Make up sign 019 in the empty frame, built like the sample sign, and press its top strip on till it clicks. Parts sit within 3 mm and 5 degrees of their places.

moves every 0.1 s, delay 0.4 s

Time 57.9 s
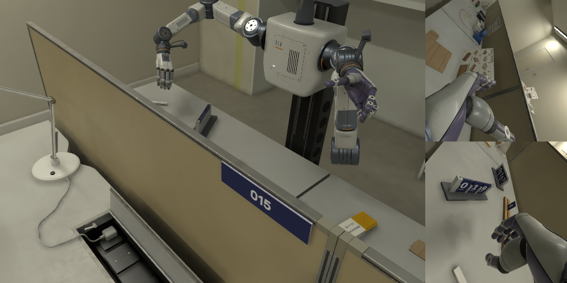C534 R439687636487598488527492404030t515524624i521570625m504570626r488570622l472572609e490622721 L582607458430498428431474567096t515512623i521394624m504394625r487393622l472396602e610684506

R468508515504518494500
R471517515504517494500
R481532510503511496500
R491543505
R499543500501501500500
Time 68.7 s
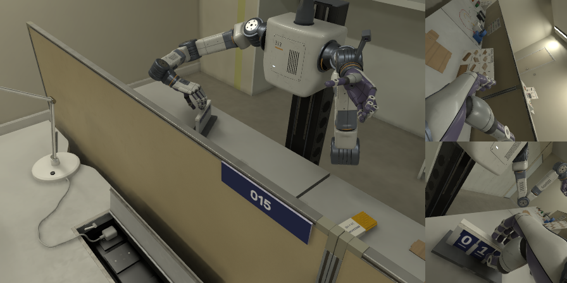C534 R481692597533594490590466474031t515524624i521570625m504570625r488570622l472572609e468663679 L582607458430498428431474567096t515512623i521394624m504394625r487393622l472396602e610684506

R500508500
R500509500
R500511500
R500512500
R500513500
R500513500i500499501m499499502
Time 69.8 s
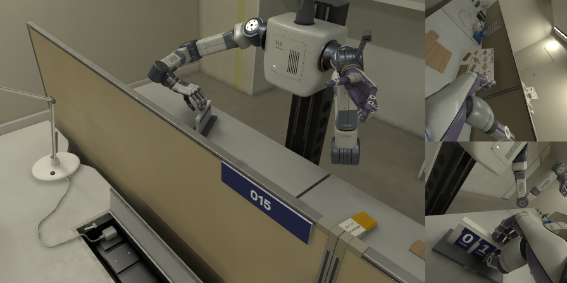C534 R480694597534593489590464475032t515524624i521571625m504571625r488570622l472572609e468664679 L583607458430498428431474567096t515512623i521394624m504394625r487393622l472396602e610684506

Ri501498500m500497502
R501512500
R501505500i501497500
R501498500502500503500m499497502
R503493499503500506500i500498500
R506490498504500510500i499501500
R510490497504500514500m500500499
R511493496504500515500i500502500m501502499
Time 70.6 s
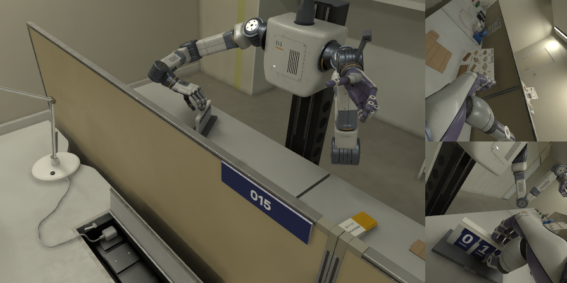C534 R481693597533594490590465474030t515523624i522568625m504569627r488570622l472572609e468664679 L582607458430498428431474567096t515512623i521394624m504394625r487393622l472396602e610684506

R511497496504500515500i500501500m501502499
R510498496504500515500
R510501497504500514500
R509505497503500511500
R506511498502500507500
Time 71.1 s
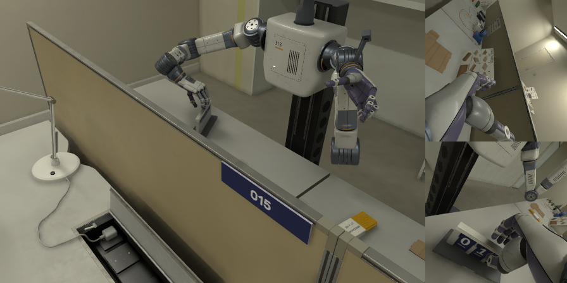C534 R484690595512599497595488473031t515524624i521569626m504569626r488570622l472572609e466660678 L582607458430498428431474567096t515512623i521394624m504394625r487393622l472396602e610684506

R502514499
R500511500
hold
R500501500
hold
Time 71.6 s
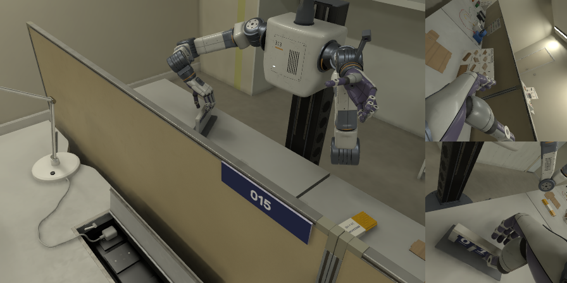C534 R487694594498600501596502472031t515524624i521569626m504569626r488570622l472572609e466660676 L582607458430498428431474567096t515512623i521394624m504394625r487393622l472396602e610684506

hold
Rt501512501i501494501m499494501
Rt501516499i501490498m500489496
Rt502517498i500489498m500489496
Rt502516496i499488496m501488495
Rt503523493i499490497m500490496
Ri499489496m500489495
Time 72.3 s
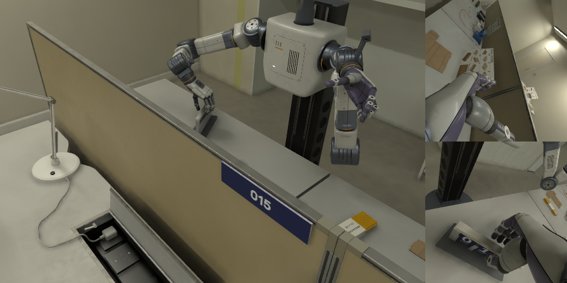C534 R487695594498600501596502472017t516532625i522565626m504564626r488570622l472572609e466660676 L582607458430498428431474567096t515512623i521394624m504394625r487393622l472396602e610684506

Rt503523492m500490495
hold
hold
R500499500
R500498500
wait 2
R500500500t501512497i500495499m500495498
Rt499500500i500499500m500499500
Rt500498500i500502500m500502500r500502500l500502500
R500499500t500496500i500504500m500504500r500505500l500505500
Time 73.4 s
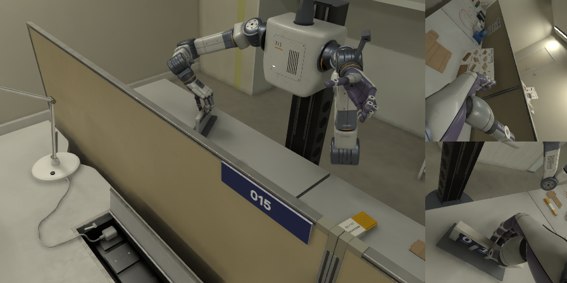C534 R487695594498600501596502473012t516534626i521561625m503561624r488570622l472572609e466660676 L582607458430498428431474567096t515512623i521394624m504394625r487393622l472396602e610684506

R500492500t500487499i500511500m500511500r500511500l500511500
R500483500t500476498i500523500m500522501r500519500l500517499
R499470501499500500500t500471498i500529500m501528501r500521501l500521496e495486498
R496461501497499498500t500480499i500519500m501520501r500517500l500513497
R488461504492499496500i500509500r500506499l500504499
R480468507488499493500t499497500r500498499l500498501
R475476509485499492500l500497501
